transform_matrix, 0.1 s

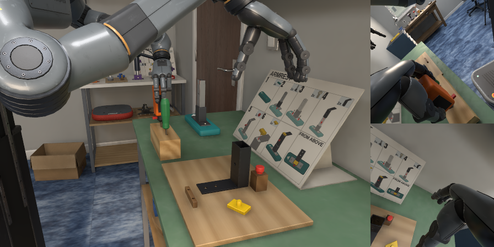R 588 -147 323, 0 0 -100, 100 0 0, 96, tips 17 -13 122, 29 106 124, 6 107 125, -18 107 121. L 351 272 184, 1 -4 -100, -12 99 -4, 62, tips 18 -7 123, 27 -86 125, 6 -85 124, -13 -40 66. Camera 405 -678 400, 4 95 -32, 100 -4 -1
right matrix: 0.001 1.000 -0.001 0.588 1.000 -0.001 0.000 -0.147 0.000 -0.001 -1.000 0.323; gripper: 0.096; thumb: 0.017 -0.013 0.122; index: 0.029 0.106 0.124; middle: 0.006 0.107 0.125; ring: -0.018 0.107 0.121
left matrix: -0.993 -0.115 0.009 0.351 -0.115 0.992 -0.042 0.272 -0.004 -0.043 -0.999 0.184; gripper: 0.062; thumb: 0.018 -0.007 0.123; index: 0.027 -0.086 0.125; middle: 0.006 -0.085 0.124; ring: -0.013 -0.040 0.066

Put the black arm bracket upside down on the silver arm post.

left matrix: -0.993 -0.115 0.009 0.351 -0.115 0.992 -0.041 0.272 -0.004 -0.042 -0.999 0.201; gripper: 0.061; thumb: 0.017 -0.008 0.123; ring: -0.013 -0.040 0.067
